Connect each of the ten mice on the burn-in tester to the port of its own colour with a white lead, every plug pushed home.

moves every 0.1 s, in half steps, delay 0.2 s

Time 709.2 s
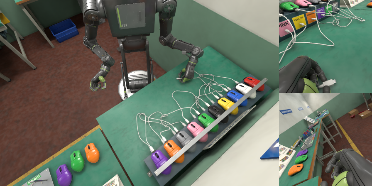C561 R425686358525534409404500473009t518529606i518564607m506543574r490540566l478539560e393679468 L563712394450587498497500600002t518466606i518442607m507456569r490460561l479460555e543687476

L522458496500480500500t500493497i501508496m500500497l500499498e533488529
L541448494499460501500t500495498i501506497r500499498e530486535
L558452490499444501500m500499498l500499499e526484540
L566462489500434500500r500499499e523484540
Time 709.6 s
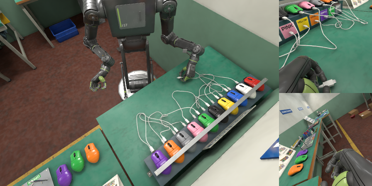C561 R425686358525534409404500473009t518529606i518564607m506543574r490540566l478539560e393679468 L565707394450587495490500600002t518466606i518442608m507456565r490459558l478459552e548685480

L567466488499432499500t501493497i502508496m500499499r499499499e511490523
L566466486497432500500t501492496i502509495r499498499e502498507
L566466486499432501500t501490495i502510494e502502491
L567468485500432500500t501489494i502511493e502506477
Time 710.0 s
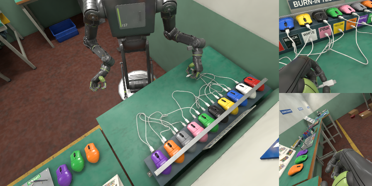C561 R425686358525534409404500473009t518529606i518564607m506543574r490540566l478539560e393679468 L579698391457586473446500584002t518466606i518442608m507455563r490458556l478458551e552682488

L567472485499432499500t501487493i502513492e504510466
L566476484499432499500e509510457
L566478484499432499500t501486493i500514491e507512442
L567480485499430499500e496516421
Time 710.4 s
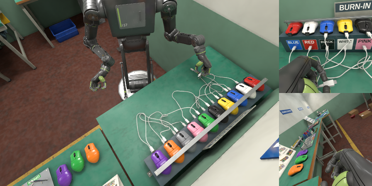C561 R425686358525534409404500473009t518529606i518564607m506543574r490540566l478539560e393679468 L594691387476586454412500547002t518466606i521443608m507455563r490457556l478458551e553683483

L566484484500430500500e501512412
L566486484500432500500e506504406
L568484483500432497500e506498398
L567486479500434497500e507490393
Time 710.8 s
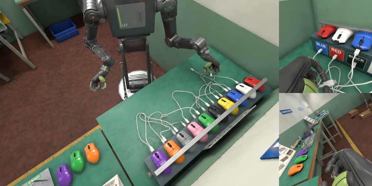C561 R425686358525534409404500473009t518529606i518564607m506543574r490540566l478539560e393679468 L610687384502585447400500496002t518466606i520443608m507455563r490457556l478458551e554686468

L565492470500444500500e516482399
L559500461500458500500e521476414
L543508464500476500500t502490496i501511494
L527508473t502492496i500510494
